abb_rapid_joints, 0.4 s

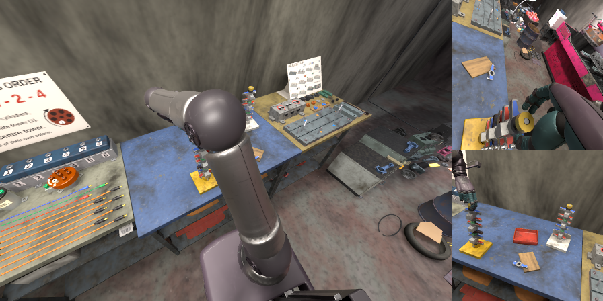R joints -24 30 -5 79 -24 97 135, 505 71 1152, 1 -1 -100, -39 -92 0, 42, tips 15 18 124, 24 75 125, 6 75 125, -10 40 66, -22 40 59. Torso joints 754. Base. Head -19 48. Camera 17 129 1638, 63 -22 -75, -33 -94 0
MoveAbsJ [-24.3,29.9,-4.9,79.1,-24.5,96.7,135.3], vmax, fine, tool0;
g_MoveTo 41.6;
Set_thumb [14.7,18.5,124.3];
Set_index [23.6,74.6,125.4];
Set_middle [6.4,75.5,125.1];
Set_ring [-9.9,40.0,65.9];
Set_little [-21.6,39.6,59.3];
Set_torso [754.2];
Set_base [0.0,0.0,0.0];
Set_head [-19.5,48.3];

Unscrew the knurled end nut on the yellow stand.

MoveAbsJ [-21.0,37.4,-10.2,67.8,-6.7,109.8,158.4], vmax, fine, tool0;
g_MoveTo 30.0;
Set_thumb [14.8,24.6,124.4];
Set_index [23.6,68.5,125.4];
Set_middle [6.4,69.2,125.1];
Set_ring [-9.9,40.1,65.4];
Set_little [-21.4,39.5,58.6];
Set_head [-19.4,48.3];
